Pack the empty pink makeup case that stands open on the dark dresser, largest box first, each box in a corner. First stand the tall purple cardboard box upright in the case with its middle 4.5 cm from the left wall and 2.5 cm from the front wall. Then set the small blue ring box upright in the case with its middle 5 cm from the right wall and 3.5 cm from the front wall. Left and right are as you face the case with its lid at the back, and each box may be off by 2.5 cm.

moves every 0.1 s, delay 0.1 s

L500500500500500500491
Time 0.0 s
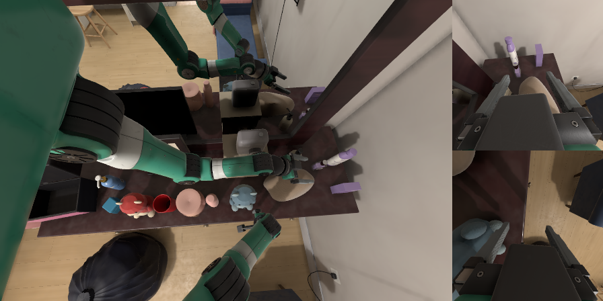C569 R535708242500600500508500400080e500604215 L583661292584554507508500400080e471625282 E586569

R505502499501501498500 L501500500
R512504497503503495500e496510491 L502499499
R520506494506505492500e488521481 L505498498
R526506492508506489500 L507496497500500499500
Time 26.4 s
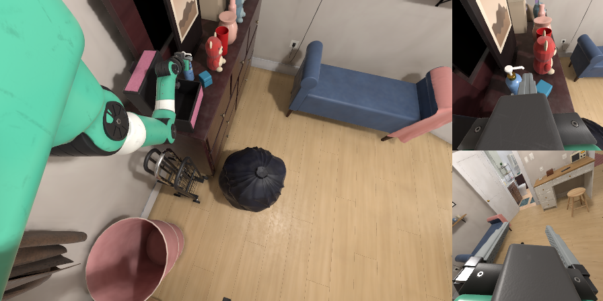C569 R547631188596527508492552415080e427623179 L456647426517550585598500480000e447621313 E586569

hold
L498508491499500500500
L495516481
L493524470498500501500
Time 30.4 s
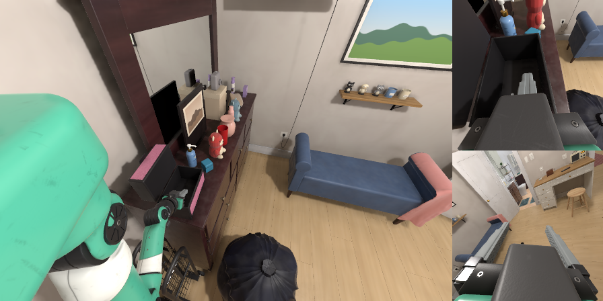C543 R546640181596527507492552415080e427632172 L452672365515558580598500482000e450635255 E586543

L505447524511500498540
L506444528514501499540
L508443530518502500540
L508442528520502501540
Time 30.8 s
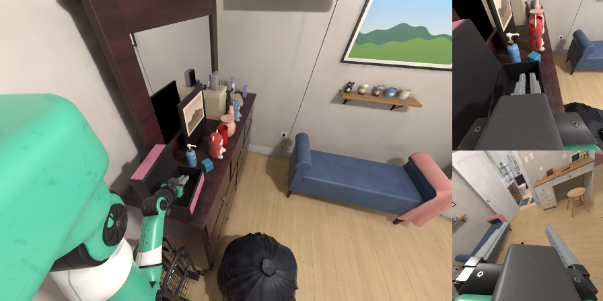C543 R546640181596527507492552415080e427632172 L453654373516546587598501481016e449636259 E586543

L509442526521502501540
L509444521520502501533
L508449518518502501500
L507457513515501500500
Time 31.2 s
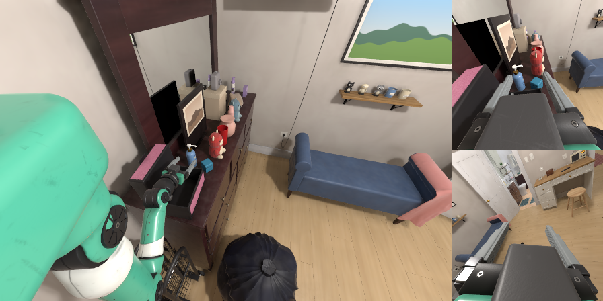C543 R546640181596527507492552415080e427632172 L456634382518525595598507480070e448637264 E586543

L505466509512501500500
L503479505
hold
hold
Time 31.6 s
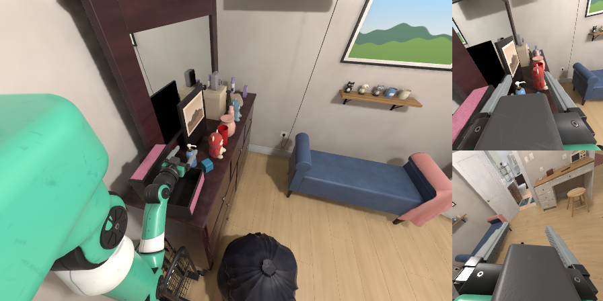C543 R546640181596527507492552415080e427632172 L458623385519513597597510480071e448637267 E586543

L501500500501500500500
hold
hold
hold
